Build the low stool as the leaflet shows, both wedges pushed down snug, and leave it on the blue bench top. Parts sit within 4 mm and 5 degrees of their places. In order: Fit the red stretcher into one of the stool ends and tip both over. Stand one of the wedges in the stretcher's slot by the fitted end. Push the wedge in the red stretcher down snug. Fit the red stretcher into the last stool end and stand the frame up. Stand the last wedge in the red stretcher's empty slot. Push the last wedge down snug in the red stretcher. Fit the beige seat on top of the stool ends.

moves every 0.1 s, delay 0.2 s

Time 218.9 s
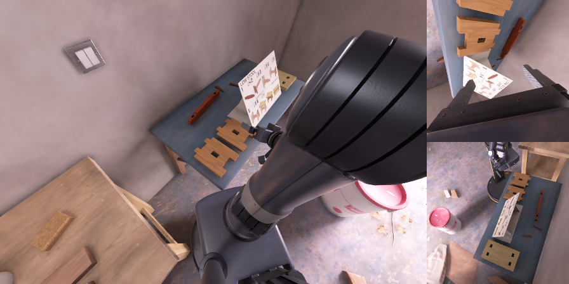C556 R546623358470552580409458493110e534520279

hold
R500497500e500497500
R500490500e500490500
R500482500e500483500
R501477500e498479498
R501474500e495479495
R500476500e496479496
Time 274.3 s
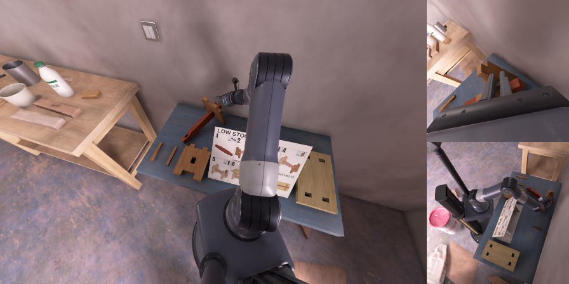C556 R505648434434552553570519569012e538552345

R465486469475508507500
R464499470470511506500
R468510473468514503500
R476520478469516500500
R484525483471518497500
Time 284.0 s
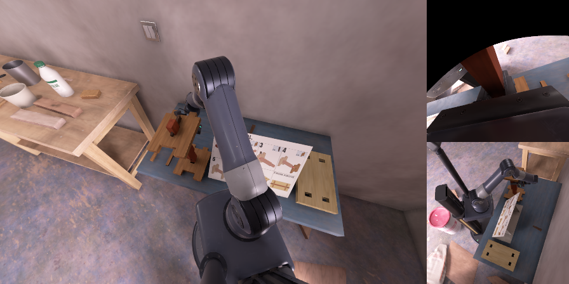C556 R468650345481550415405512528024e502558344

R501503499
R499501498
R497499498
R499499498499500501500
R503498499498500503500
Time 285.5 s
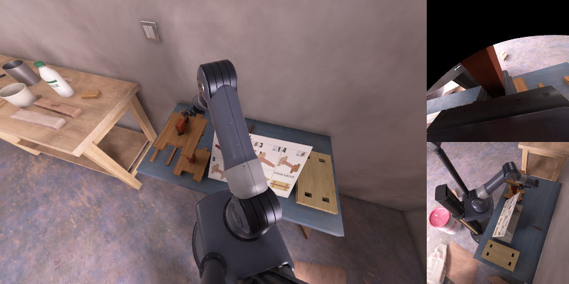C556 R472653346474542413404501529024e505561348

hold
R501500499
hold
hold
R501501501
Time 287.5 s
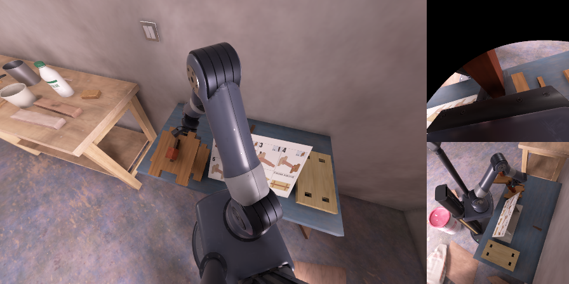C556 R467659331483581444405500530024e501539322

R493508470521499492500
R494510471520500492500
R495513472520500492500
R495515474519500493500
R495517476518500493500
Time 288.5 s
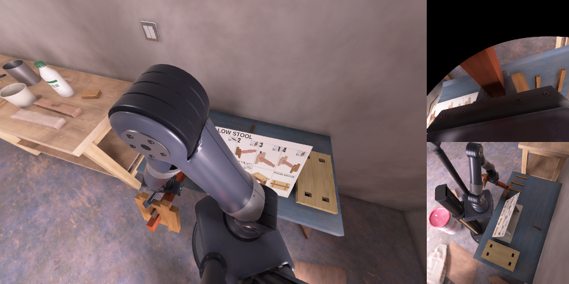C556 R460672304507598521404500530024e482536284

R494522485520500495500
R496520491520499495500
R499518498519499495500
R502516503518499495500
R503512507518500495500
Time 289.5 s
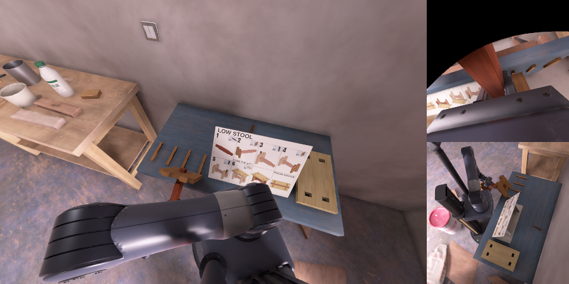C556 R458688301524555580404499530024e454572255

R502493502503500499500
hold
hold
hold
hold
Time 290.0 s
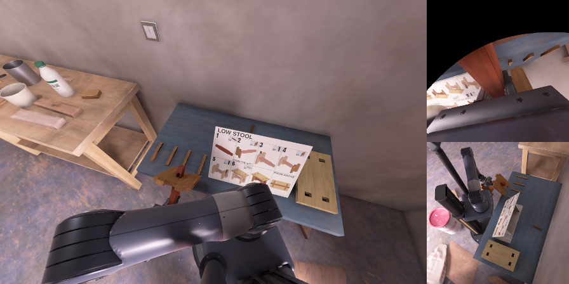C556 R459685302525546585404500529024e453573254

hold
R500499501
hold
hold
R501498500
hold
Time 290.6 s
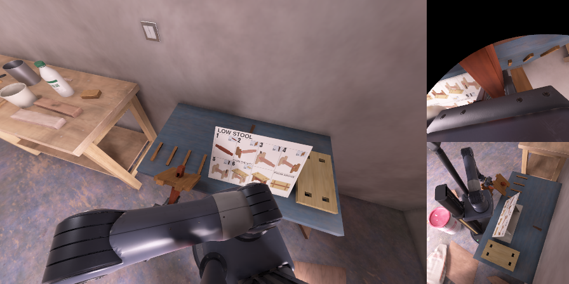C556 R459685302525546585404500529024e453573254

R500498501
R497496505498502501500
R493493510496503501500
R487488520493505501500
R482484530491507502500
R478480538489508505500
R477476542488507506500
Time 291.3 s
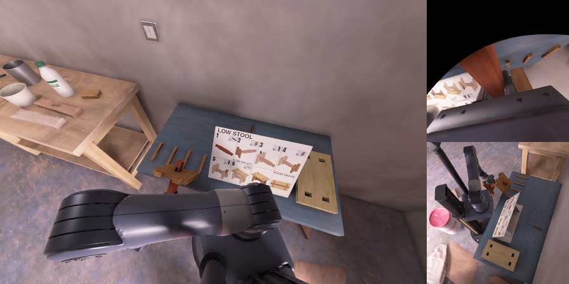C556 R453681311531555578407502536024e455566267

R480475545488507507500
R485475546488507508500
R492478547487506508500
R499480549486505506500
R505483551487505505500
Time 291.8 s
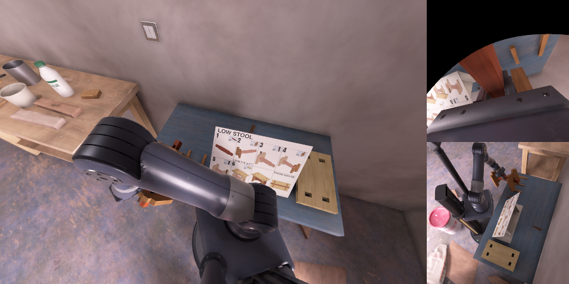C556 R444671332531574559411500547024e463553287

R508486552489505506500
R512489553492505505500
R514491553494505503500
R515494553497506502500
R517497554499507501500
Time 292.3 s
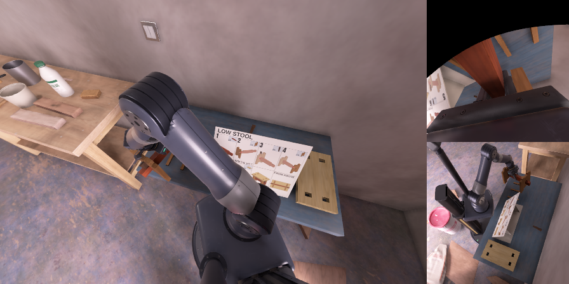C556 R448665364528589537417504555024e478548312

R519500553500508501500
R520502553501508500500
R519504551502508500500
R519506550503508500500
R518509546503507501500
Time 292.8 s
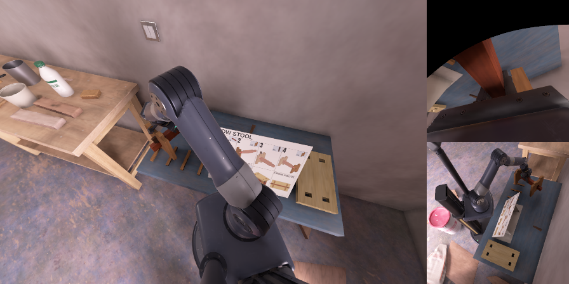C556 R458667393532589531426503567024e482557329

R514513537502505502500
R510516524500503503500
R506518513499501503500
R503515505499500502500
R501511500
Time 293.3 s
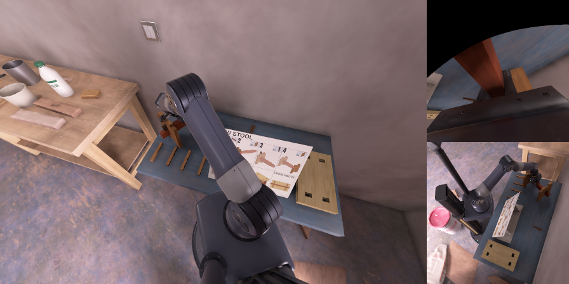C556 R464676411532590529432500573024e484568340

R500505499500500501500
R500501499
hold
hold
hold
R502501500500500500522
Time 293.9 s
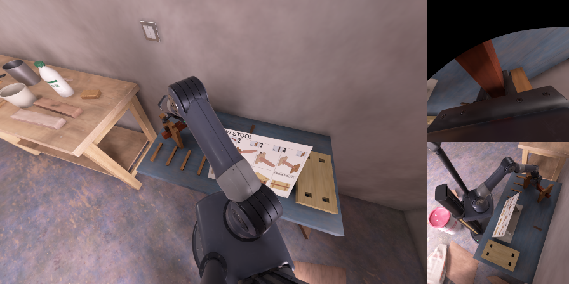C556 R464679412531591529432500573024e484571342

R503500501500501500509
hold
R503498500
R503495499
R503489500
R503479501
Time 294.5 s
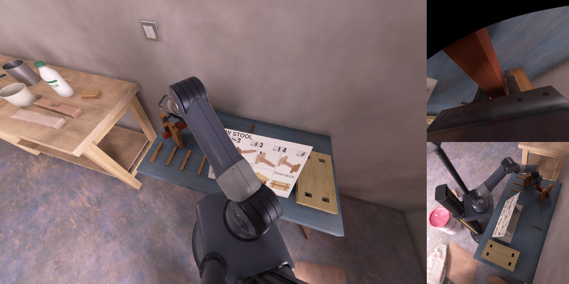C556 R465679412531591529432500573033e484571342

R505471502
R510463501501503500500
R516458499501508500513
R525454494502516500500
R535454489503523499500
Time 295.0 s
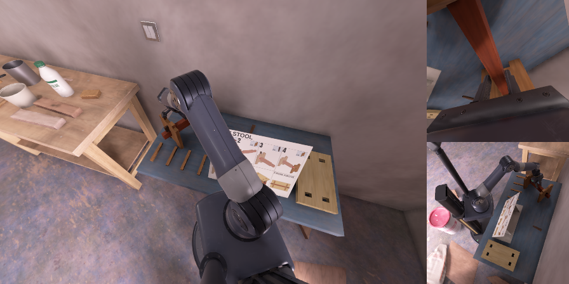C556 R468665413532590529435499576033e489561339

R544460488504529500500
R550466490505534501500
R554477493505537502500
R553489497506537503500
R552502502505537505500
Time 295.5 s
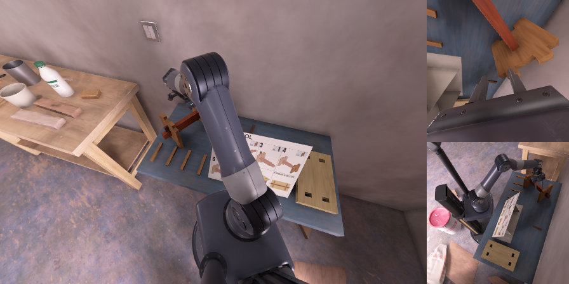C556 R489644409542589516480492598046e501549335

R549513505505537507500
R546523508505537507500
R544530509505536508500
R544535509506536508500
R545538509506537508500
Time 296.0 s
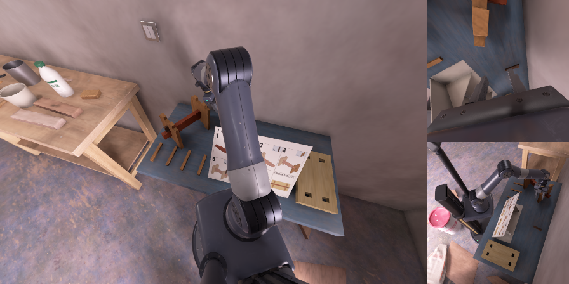C556 R516650412536593496549485586046e515553344

R545537508507536507500
R546537507508536506500
R545534506508536505500
R545532506508536505500
R545529507509536505500
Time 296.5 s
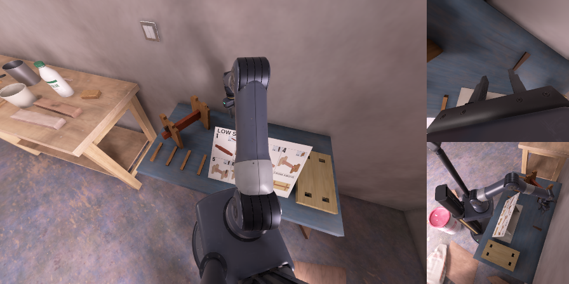C556 R540671416517598489594487533046e532564354

R545527508509536505500
R543524508508533504500
R538521508507529504500
R528515506505522503500
R517509504503513502500
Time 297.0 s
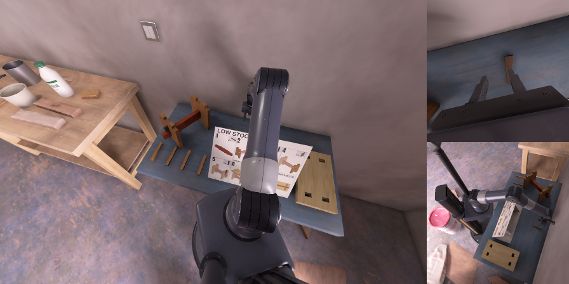C556 R562685420504600496596495473046e546572358

R507503501502505500500
R502500500
R500499499500500500500
hold
hold
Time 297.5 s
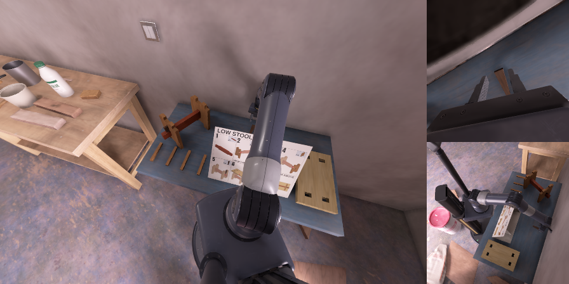C556 R570690423501600501587500451046e553577358

hold
hold
R499499498
hold
R499498498
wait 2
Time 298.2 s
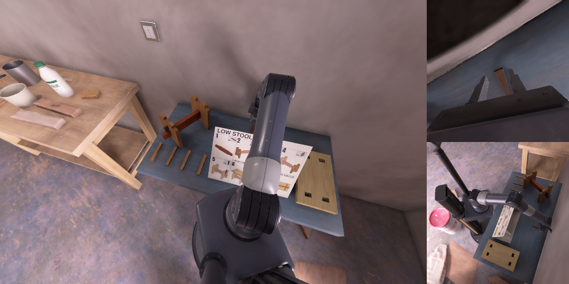C556 R570690422501600501587500451046e553576358

hold
R500505499
R501511500
R502517500501500500500
R501520499
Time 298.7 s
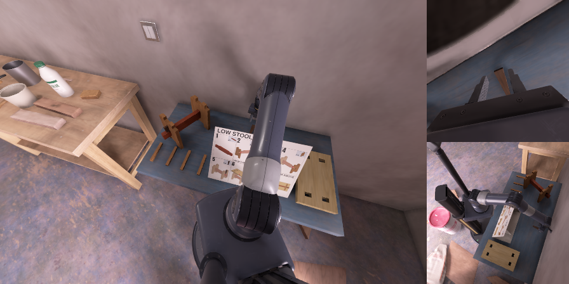C556 R570692422501600501587500451046e553578359

R500516499
R500510500
R500504499
hold
R500501498500500500471
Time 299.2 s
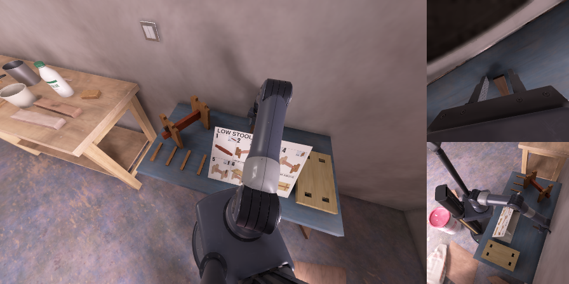C556 R570699423501600502587500451046e553583361

hold
hold
hold
hold
hold
hold
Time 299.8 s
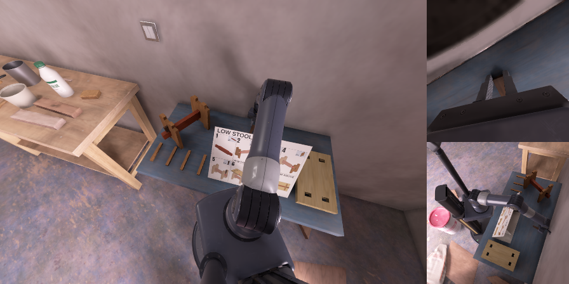C556 R571699422501600502587500451024e553583361

hold
R499497500500500500504
R497491500501499501500
R490481502504496503500
R480473505507493506500
R465468511513489510500
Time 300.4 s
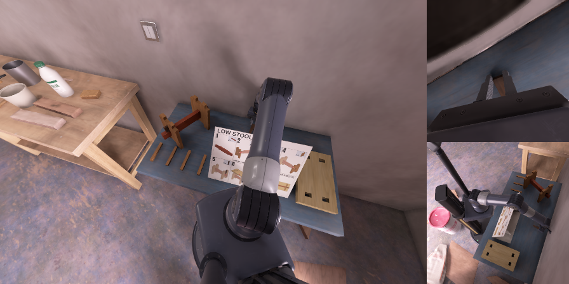C556 R569695423499600504588503454024e553580359

R451466516519485513500
R444464518522483513500
R440462519524482513500
R440463518525483511500
R440462517526483510500
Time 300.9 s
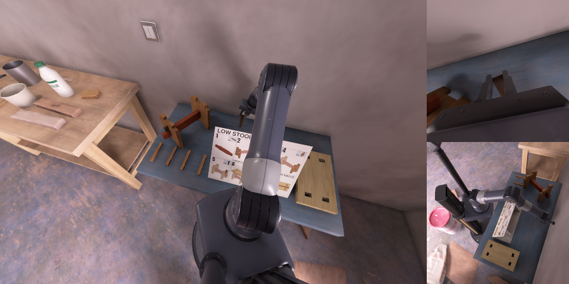C556 R543677431473591533593533485024e546564353

R439461515526484509500
R439461514526486508500
R439462512527487508500
R439463510527487507500
R444467509527489506500
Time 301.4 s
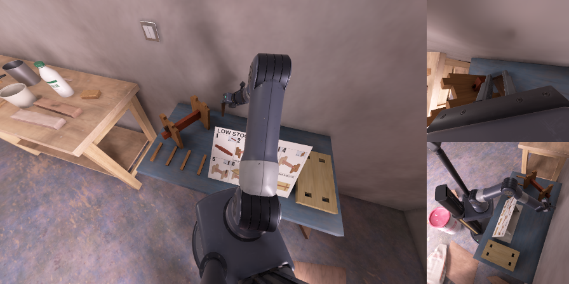C556 R514659439450566557586544525024e539557350

R451472507525492504500
R465481505519495503500
R479489503512497502500
R491495501506499501500
hold
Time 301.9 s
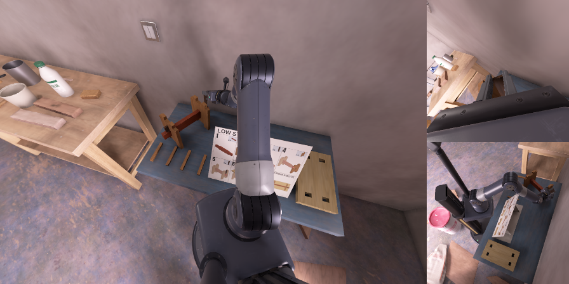C556 R488645443436534569577533555024e528558350

hold
hold
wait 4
R498501497500499499500
R496503496500498499500
R495504495500498499500
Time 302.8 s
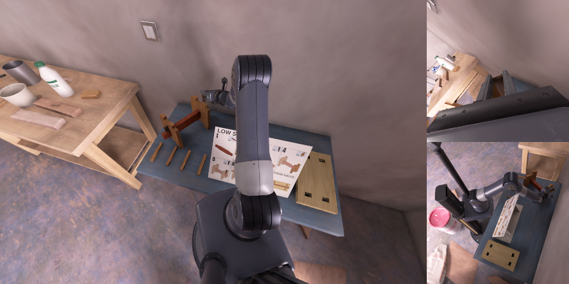C556 R487645443436533569577532556024e527558351

R495504495500499498500
R497504496
R499504498
R501505499
R501504500
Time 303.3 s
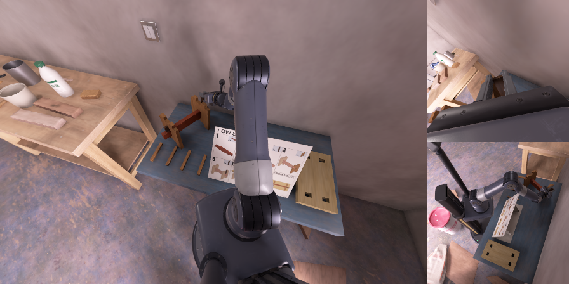C556 R485648441435534568576530557024e526559351

R499502502
R497500503501500501500
R500498498504500505500
R505497493509499508500
R508496491511500510500
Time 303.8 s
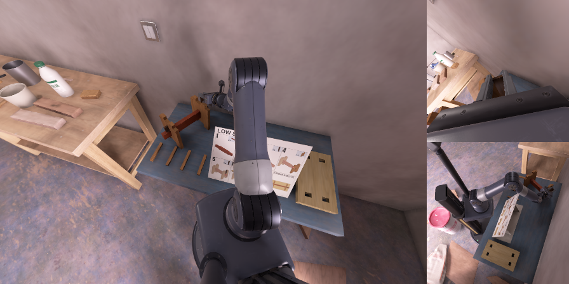C556 R484649442434531569575531558024e526561353

R509497491511500511500
R509498491512500511500
R508499491511500510500
R505501493506500506500
R502503496
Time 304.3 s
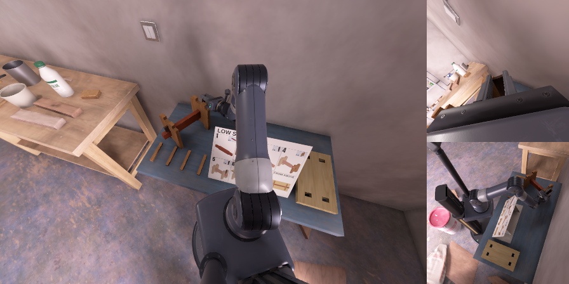C556 R488648438431505572570532564024e529568357

R501505498
R500505498
R500505498
R500504498
hold
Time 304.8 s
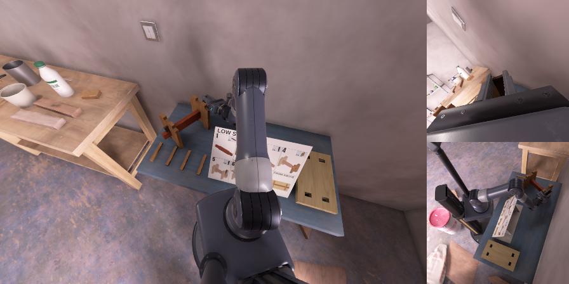C556 R489649437431499572568533565024e529572359

hold
R500501499500499499500
R501499499500499500510
R501499500500500500505
R500498500
R501494500
